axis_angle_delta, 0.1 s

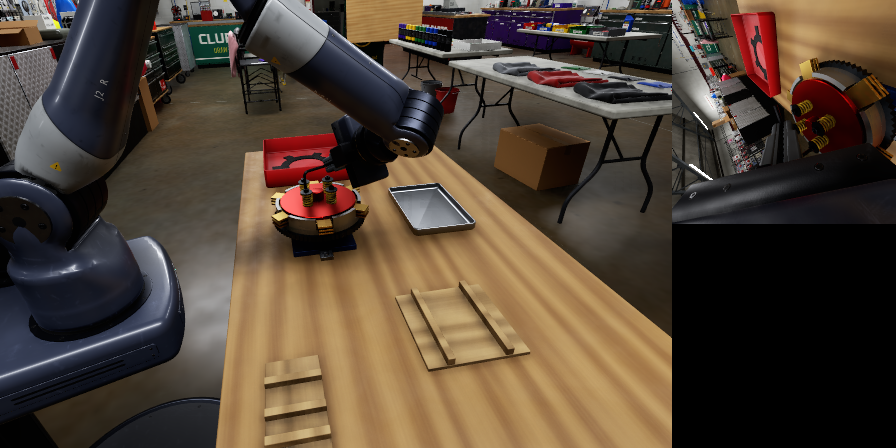R 484 25 972, -12 86 -50, 8 -50 -87, 4. Base. Camera 199 -563 1228, 38 77 -51, 89 -46 -4

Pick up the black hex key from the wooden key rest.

position: 0.0 0.0 -0.3; rotation: -1.00 -0.05 0.04 0.1; gripper: 0.0
base: 0.0 0.0 0.0
